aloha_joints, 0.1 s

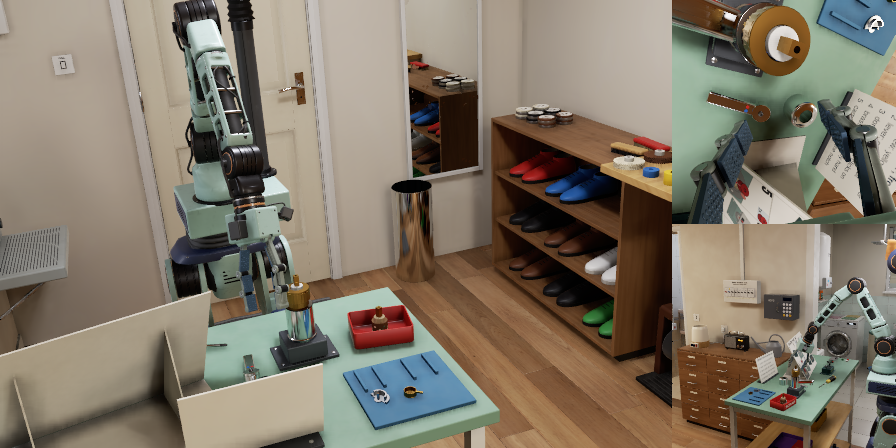R joints 9 25 8 118 -20 15 74, 564 -29 159, 40 -5 -92, 79 53 32, 78. Torso joints 442. Base. Camera 1865 -289 838, -88 29 -37, 34 94 -8
[0.161, 0.432, 0.145, 2.053, -0.352, 0.264, 1.298, 0.57, 0.442, 0.000, 0.000, 0.000]

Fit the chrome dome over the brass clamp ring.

[0.124, 0.524, 0.069, 2.018, -0.574, 0.105, 1.092, 0.60, 0.442, 0.000, 0.000, 0.000]
